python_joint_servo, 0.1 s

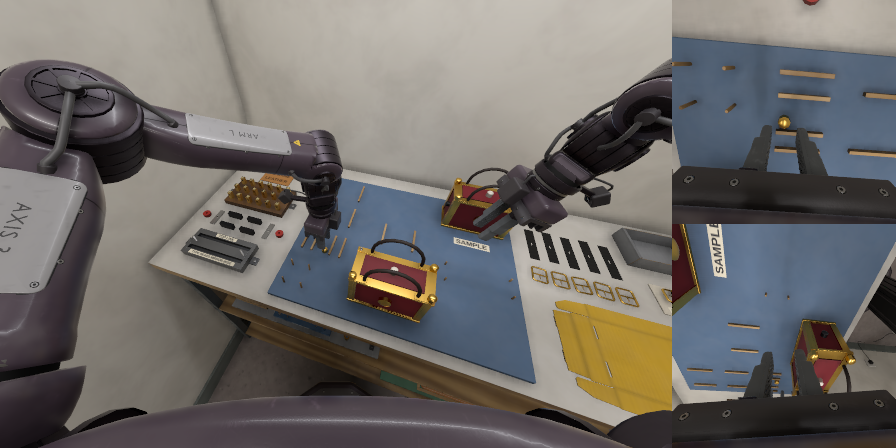R joints 132 74 -119 109 -84 30 42, 433 -303 215, 3 34 -94, -100 9 0, 24. L joints 109 9 -124 86 -61 21 58, 511 33 67, 0 0 -100, 95 -32 0, 28. Torso joints 742. Base. Head 0 50. Camera 133 -2 588, 64 0 -77, 0 -100 0
right.servo_j([2.301, 1.284, -2.074, 1.910, -1.461, 0.516, 0.735])
right.gripper.move(0.024)
left.servo_j([1.905, 0.156, -2.157, 1.494, -1.058, 0.368, 1.010])
left.gripper.move(0.028)
torso.move(0.742)
base.move(0.000, 0.000, 0.000)
head.move(0.001, 0.872)

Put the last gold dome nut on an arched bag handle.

right.servo_j([2.301, 1.284, -2.074, 1.909, -1.461, 0.517, 0.735])
left.servo_j([1.898, 0.156, -2.159, 1.495, -1.055, 0.361, 1.011])
